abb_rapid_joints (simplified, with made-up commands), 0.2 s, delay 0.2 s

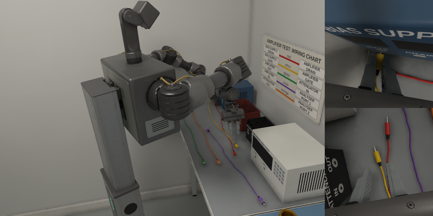R joints 91 -13 -127 66 -75 18 97, 515 -64 75, -10 -31 -95, -94 34 -1, 26. L joints 84 29 -123 64 -33 -22 -84, 741 368 57, 59 18 -79, -37 -81 -46, 11. Torso joints 838. Base. Camera -292 -931 836, 38 81 -45, 88 -47 -11
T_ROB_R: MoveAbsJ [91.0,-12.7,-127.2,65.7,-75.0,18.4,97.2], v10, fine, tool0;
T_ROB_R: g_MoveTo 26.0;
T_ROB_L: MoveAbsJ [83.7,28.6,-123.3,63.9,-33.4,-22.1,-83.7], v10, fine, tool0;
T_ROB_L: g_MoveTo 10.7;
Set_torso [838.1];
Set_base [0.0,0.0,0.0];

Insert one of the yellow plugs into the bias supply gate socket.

T_ROB_R: MoveAbsJ [90.7,-12.9,-127.7,64.5,-74.9,18.9,96.3], v30, fine, tool0;
T_ROB_L: MoveAbsJ [82.7,26.1,-123.1,59.0,-33.1,-20.3,-84.6], v100, fine, tool0;
T_ROB_L: g_MoveTo 0.0;
Set_base [-0.1,0.0,0.0];
